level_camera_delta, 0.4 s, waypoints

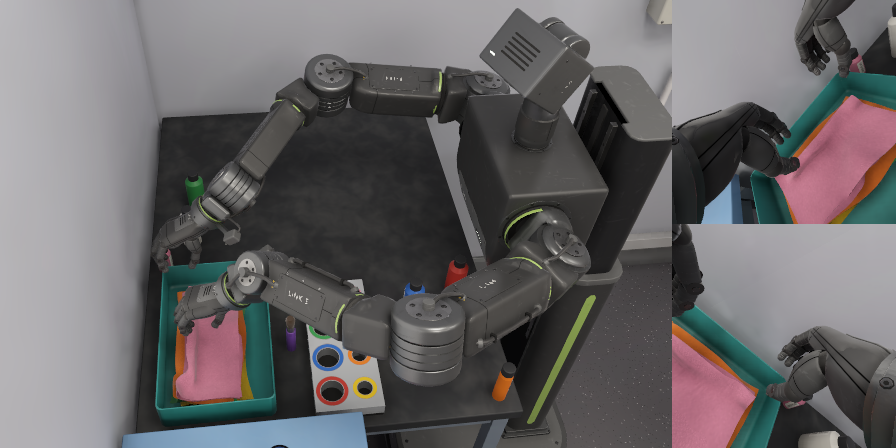R -267 989 813, -11 99 -7, -98 -12 -18, 35, tips 12 16 105, 18 63 105, 4 63 106, -11 63 102, -23 65 91. L -203 983 684, -11 99 1, 99 11 -11, 27, tips 11 -20 105, 19 -59 105, 3 -59 105, -11 -59 103, -24 -61 92. Base. Camera 1107, 2 73 68, 100 -3 0

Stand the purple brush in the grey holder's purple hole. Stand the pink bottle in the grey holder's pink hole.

R473487551489554487501t501500499i499500500m500500500r500501500l500500500 L571480515499486487501t500500500i499500501l500500500 B500500500
